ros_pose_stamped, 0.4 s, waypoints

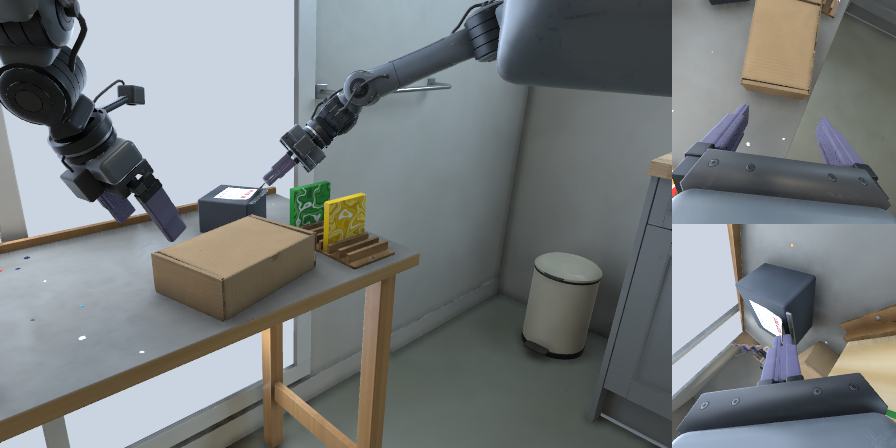R 646 -241 109, 38 70 -61, -66 -26 -71, 1. L 497 179 172, 0 -50 -87, -100 1 0, 94. Base. Camera -47 564 410, 51 -78 -36, -83 -55 3
right_pose: {position: {x: 0.6464, y: -0.2410, z: 0.1086}, orientation: {x: -0.795, y: 0.417, z: -0.006, w: 0.441}}
right_gripper: {position: 0.0012}
left_pose: {position: {x: 0.4967, y: 0.1790, z: 0.1724}, orientation: {x: 0.681, y: -0.685, z: 0.184, w: 0.183}}
left_gripper: {position: 0.0940}
base: {forward: 0.0000, left: 0.0000, turn_left: 0.000}

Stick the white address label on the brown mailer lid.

right_pose: {position: {x: 0.6601, y: -0.2355, z: 0.1477}, orientation: {x: -0.795, y: 0.417, z: -0.006, w: 0.442}}
right_gripper: {position: 0.0000}
left_pose: {position: {x: 0.4971, y: 0.1790, z: 0.1729}, orientation: {x: 0.681, y: -0.685, z: 0.184, w: 0.183}}
base: {forward: -0.0002, left: 0.0000, turn_left: 0.000}
